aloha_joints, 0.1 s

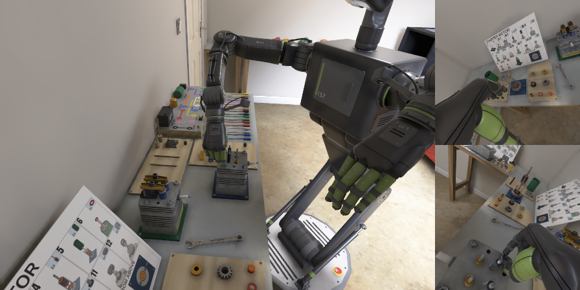R joints 97 38 -114 101 104 -32 -3, 467 -55 131, -14 10 -99, 52 85 1, 1, tips 14 37 123, 16 60 125, 7 45 63, -10 42 56, -22 42 51. L joints 53 71 -15 124 76 -101 37, 405 344 339, 0 0 -100, -100 0 0, 96, tips 15 12 123, 21 -106 124, 4 -106 125, -13 -107 122, -28 -104 102. Torso joints 448. Base. Camera 780 531 652, -36 -74 -56, -90 43 2
[0.926, 1.243, -0.264, 2.158, 1.323, -1.768, 0.653, 1.00, 0.015, 0.012, 0.123, 0.021, -0.106, 0.124, 0.004, -0.106, 0.125, -0.013, -0.107, 0.122, -0.028, -0.104, 0.102, 1.698, 0.672, -1.996, 1.762, 1.819, -0.552, -0.050, 0.01, 0.014, 0.037, 0.123, 0.016, 0.060, 0.125, 0.007, 0.045, 0.063, -0.010, 0.042, 0.056, -0.022, 0.042, 0.051, 0.448, 0.000, 0.000, 0.000]

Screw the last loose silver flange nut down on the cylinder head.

[0.926, 1.243, -0.264, 2.158, 1.323, -1.768, 0.653, 1.00, 0.015, 0.012, 0.123, 0.021, -0.106, 0.124, 0.004, -0.106, 0.125, -0.013, -0.107, 0.122, -0.028, -0.104, 0.102, 1.621, 0.666, -1.891, 1.685, 1.959, -0.672, -0.331, 0.00, 0.014, 0.036, 0.123, 0.016, 0.061, 0.125, 0.007, 0.045, 0.063, -0.010, 0.041, 0.056, -0.021, 0.041, 0.051, 0.448, 0.000, 0.000, 0.000]
